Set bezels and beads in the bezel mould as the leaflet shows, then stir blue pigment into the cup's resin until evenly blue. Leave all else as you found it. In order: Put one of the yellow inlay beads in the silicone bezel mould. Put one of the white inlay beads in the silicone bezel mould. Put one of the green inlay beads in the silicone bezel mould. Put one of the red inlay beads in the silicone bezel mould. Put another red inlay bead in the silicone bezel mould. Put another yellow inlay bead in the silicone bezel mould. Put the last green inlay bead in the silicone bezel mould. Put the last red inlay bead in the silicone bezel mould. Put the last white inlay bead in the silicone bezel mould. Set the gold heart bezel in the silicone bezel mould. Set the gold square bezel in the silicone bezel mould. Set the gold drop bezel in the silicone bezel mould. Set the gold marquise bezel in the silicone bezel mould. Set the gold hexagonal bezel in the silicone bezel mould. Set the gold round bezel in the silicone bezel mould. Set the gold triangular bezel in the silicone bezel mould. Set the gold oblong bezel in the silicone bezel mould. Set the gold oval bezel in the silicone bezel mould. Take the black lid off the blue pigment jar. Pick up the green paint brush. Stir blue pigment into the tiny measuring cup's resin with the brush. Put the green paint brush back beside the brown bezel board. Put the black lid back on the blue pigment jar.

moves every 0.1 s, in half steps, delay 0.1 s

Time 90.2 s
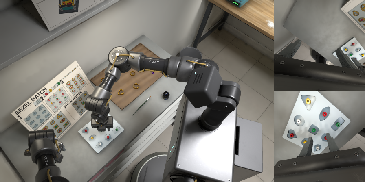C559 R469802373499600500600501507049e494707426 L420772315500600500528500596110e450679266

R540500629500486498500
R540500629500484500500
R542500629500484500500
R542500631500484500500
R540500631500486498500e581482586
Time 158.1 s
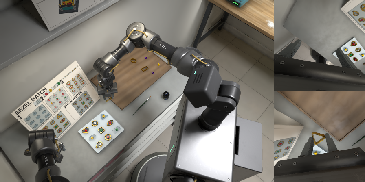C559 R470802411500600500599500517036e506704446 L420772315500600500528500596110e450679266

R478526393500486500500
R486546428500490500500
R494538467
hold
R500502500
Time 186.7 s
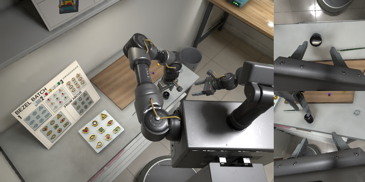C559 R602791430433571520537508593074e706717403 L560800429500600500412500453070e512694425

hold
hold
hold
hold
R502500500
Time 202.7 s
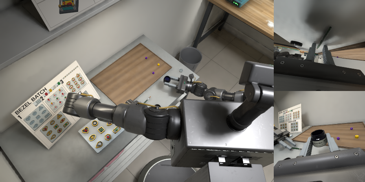C559 R558794448405500530530500595042e667758394 L523814414550564558425500566022e444725365

hold
L500498500
hold
hold
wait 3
L502464500498500498500e490474499
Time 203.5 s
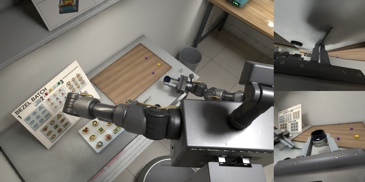C559 R558794448405500530530500595042e667758394 L523814414550565557425500566005e443725365

L506426503492496495500
L519398506473490489500
L535390510452482483500
L545394515438474481500
L546404519432470482500e517426568
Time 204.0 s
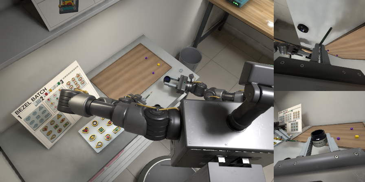C559 R558794448405500530530500595042e667758394 L527794415552571548420520557005e440709367

L547410525427466484500e536424593
L547412531425464488500e549416604
L552410540419460491500
L559412549412454496500
L566418560407450502500
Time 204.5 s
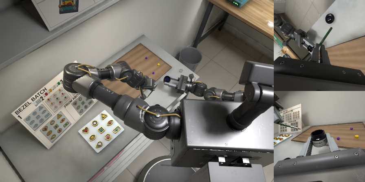C559 R558794448405500530530500595042e667758394 L539773423553583515415552508005e451691390

L569430570405448507500
L570446576406448512500
L569464582407450518500
L564484578417456519500e667484593
L552514560437466519500
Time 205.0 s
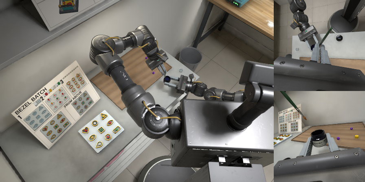C559 R558794448405500530530500595042e667758394 L554759440549582470424523439005e485683416

L534530542460478514500
L516526520481488508500
hold
hold
hold
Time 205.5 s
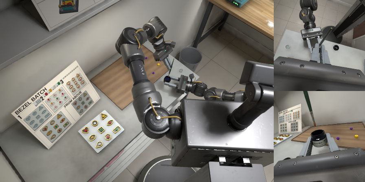C559 R558794448405500530530500595042e667758394 L560763448548577457433500426005e500685422

L500518498
L502538500
L500550500
L500548500
L498530500500500500500
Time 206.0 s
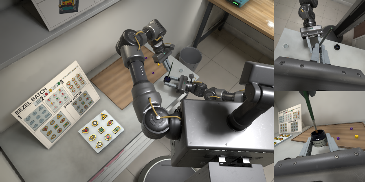C559 R558794448405500530530500595042e667758394 L560770448548577457433500426005e501690423

L500510498
L500482500
L502462498
L500448500
L500450498
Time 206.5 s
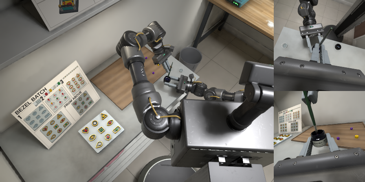C559 R558794448405500530530500595042e667758394 L560769448547577457433500426005e500688422

L500466500
hold
L500498500
hold
hold
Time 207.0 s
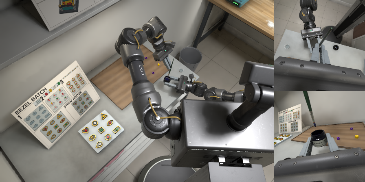C559 R558794448405500530530500595042e667758394 L560763448547577457433500426005e500685422

hold
hold
hold
hold
hold
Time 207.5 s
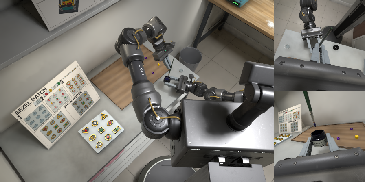C559 R558794448405500530530500595042e667758394 L560763448547577457433500426005e500685422

hold
hold
L522502521502484504500
L547506546503466506500
L569522568505448509500
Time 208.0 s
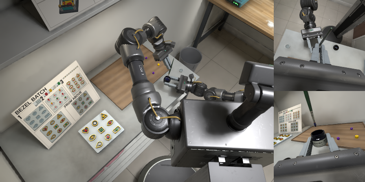C559 R558794448405500530530500595041e667758394 L562763450549578460437499422005e501687423

L576540579505440507500
L577550585504436502500
L575552587504434498500
L573554589503434494500
L565556586501436492500
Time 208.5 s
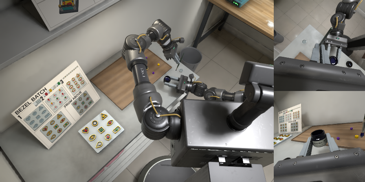C559 R558794448405500530530500595041e667758394 L580773469559580489482500402005e508702424

L551560566501450490500
L533560544501466492500
L516542522500482496500
L505518509
hold
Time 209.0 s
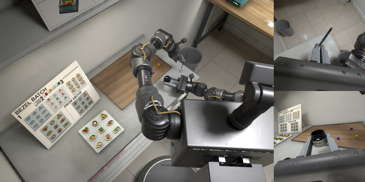C559 R558794448405500530530500595041e667758394 L589785482564577508513500401005e515713423

hold
hold
hold
hold
hold
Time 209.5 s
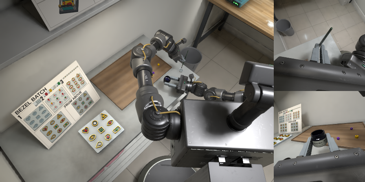C559 R558794448405500530530500595041e667758394 L589785482564577508513500401005e515713423

hold
hold
L500500500
hold
hold
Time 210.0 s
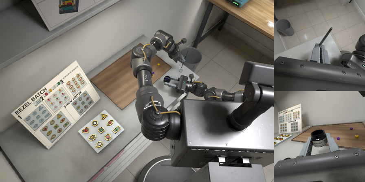C559 R558794448405500530530500595041e667758394 L589785482564577508513500401005e515713423

hold
hold
hold
hold
hold
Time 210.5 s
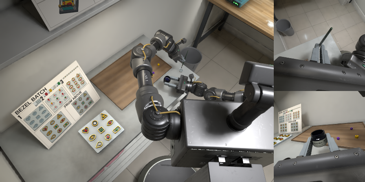C559 R558794448405500530530500595041e667758394 L589786482564577508513500401005e515713423

hold
hold
hold
hold
hold
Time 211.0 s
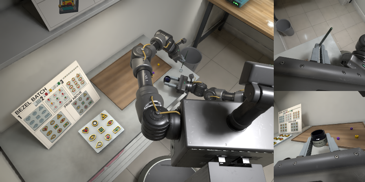C559 R558794448405500530530500595041e667758394 L589786482564577508513500401005e515713423

hold
hold
hold
hold
hold
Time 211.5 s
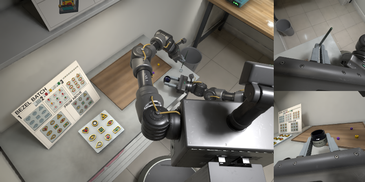C559 R558794448405500530530500595041e667758394 L589786482564577508513500401005e515713423

hold
hold
hold
hold
hold
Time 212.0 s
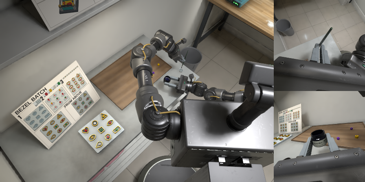C559 R558794448405500530530500595041e667758394 L589786482564577508513500401005e515713423

hold
hold
hold
hold
L504500498
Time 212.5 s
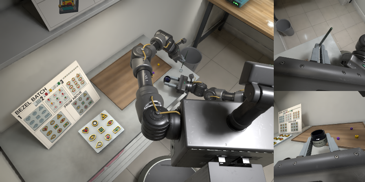C559 R558794448405500530530500595041e667758394 L589786482564577508513500401005e515713423

L508502499
L506510499
L502518498
L500526498
L502528500
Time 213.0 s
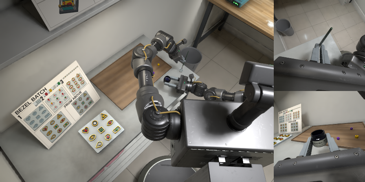C559 R558794448405500530530500595041e667758394 L590788481564577508513500401005e516715423

L502526500
L500522500
L494514495
L495506493
L502500496
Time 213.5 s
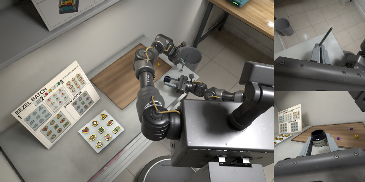C559 R558794448405500530530500595041e667758394 L590793481564577508513500401005e517718422

L512498501
L509498511
L494500517
L486500502
L486500482
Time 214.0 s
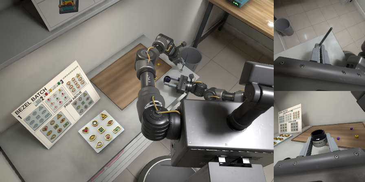C559 R558794448405500530530500595041e667758394 L590793483564577508513500401005e520717423

L504500482
L519498494
L517498512
L496500520
L483500504
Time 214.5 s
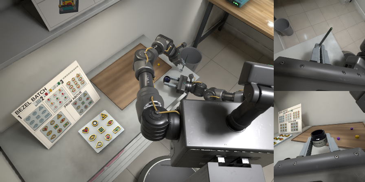C559 R558794448405500530530500595041e667758394 L591793482564577508513500401005e521717423

L484500484
L502498482
L519498496
L517498512
L498500520
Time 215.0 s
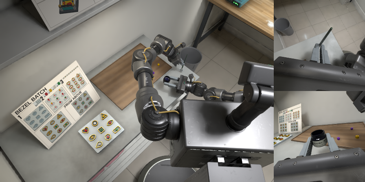C559 R557794448405500530530500595041e667758394 L591793481564576508513500401005e520718422

L483500504
L482500484
L500500482
L521498494
L517500512
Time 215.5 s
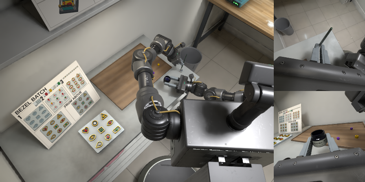C559 R557794448405500530530500595041e667758394 L589793480564576509513500401005e518718422

L498500520
L483500504
L484500484e464496498
L500500482
L519498496
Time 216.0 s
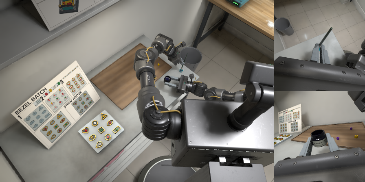C559 R558794448405500530530500595041e667758394 L589793481564577509513500401005e516717422

L517498514
L498500520
L483500504
L482500482
L500498482
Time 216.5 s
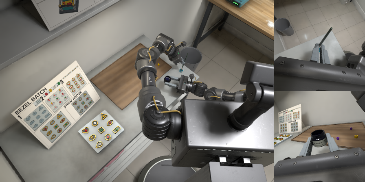C559 R558794448405500530530500595041e667758394 L590793482563577508513500401005e517717422

L519498494
L519498514
L498500520
L483500504
L482502482
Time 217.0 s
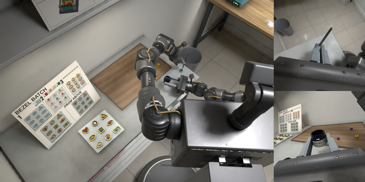C559 R559794448405500530530500595041e667758394 L591793483564577508513500401005e520717423

L500500482
L519498496
L519498514
L500500520
L483500504
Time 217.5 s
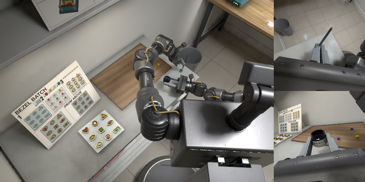C559 R558794448405500530530500595041e667758394 L591793482564577508513500401005e521717423

L482500482
L498500482
L519498494
L517498512
L500500520
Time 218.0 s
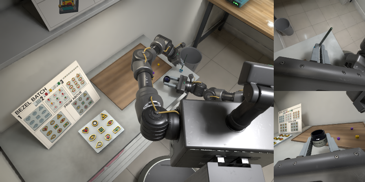C559 R557794448405500530530500595041e667758394 L591793481564576508513500401005e519717422

L483500506
L484500484
L500500482
L519498494
L517498512
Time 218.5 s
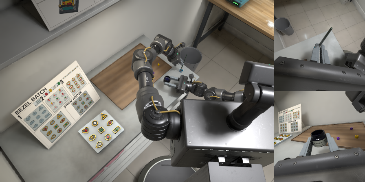C559 R557794448405500530530500595041e667758394 L589793480564576509513500401005e518718422

L498500520
L483502504
L482500484
L500498482
L519498494
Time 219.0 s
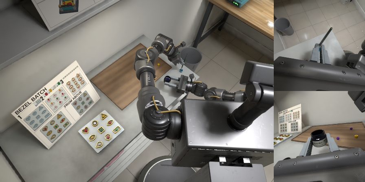C559 R558794448405500530530500595041e667758394 L589793481564577509513500401005e516718422

L519500512
L498500520
L483500504
L482500484
L496500483
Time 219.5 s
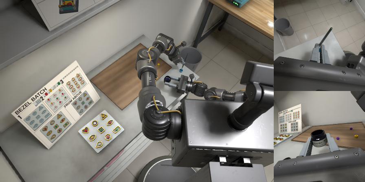C559 R558794448405500530530500595041e667758394 L590793482563577508513500401005e518718422

L512496497
L520498504
L512500503
hold
hold
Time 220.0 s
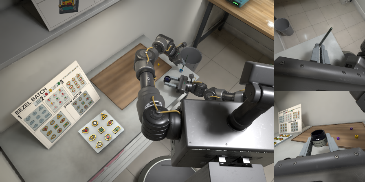C559 R558794448405500530530500595041e667758394 L591793481563577508513500401005e519718422

hold
hold
hold
L504500500
hold
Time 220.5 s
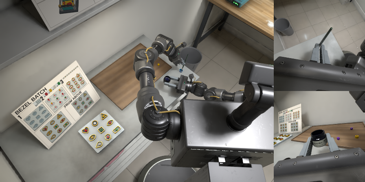C559 R558794448405500530530500595041e667758394 L591793481564577508513500401005e519718422

hold
hold
hold
hold
hold
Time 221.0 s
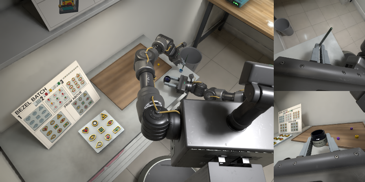C559 R558794448405500530530500595041e667758394 L591793481564577508513500401005e519718422

hold
hold
hold
hold
L497500506
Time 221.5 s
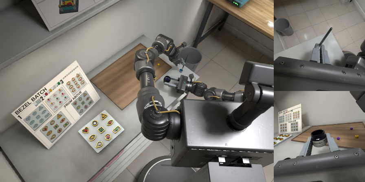C559 R558794448405500530530500595041e667758394 L591793481564577508513500401005e519718422

L491502511
L488500501
L490500485
L504500484
L519500496
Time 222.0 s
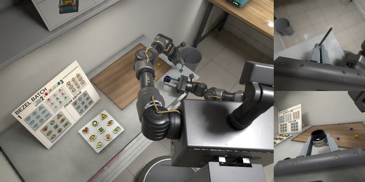C559 R558794448405500530530500595041e667758394 L589793481564577509513500401005e517718422

L513500513
L496500520
L483500504
L486498482
L502498482
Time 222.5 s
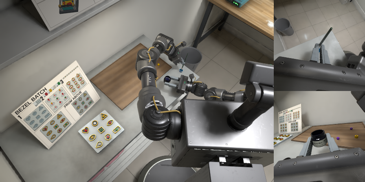C559 R558794448405500530530500595041e667758394 L590794482563577508513500401005e518718422

L519498494
L515500512
L498500522
L483500504
L484500484
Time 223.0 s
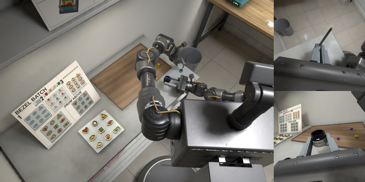C559 R558794448405500530530500595041e667758394 L591793483564577508513500401005e521718422

L500500480
L519498494
L517498512
L498500522
L483502504
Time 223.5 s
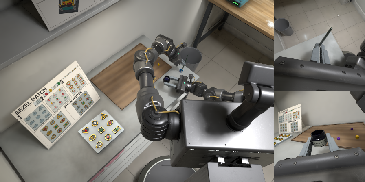C559 R558794448405500530530500595041e667758394 L591793482564577508513500401005e521718422

L482500484
L500498482
L521498494
L517500512
L498500520
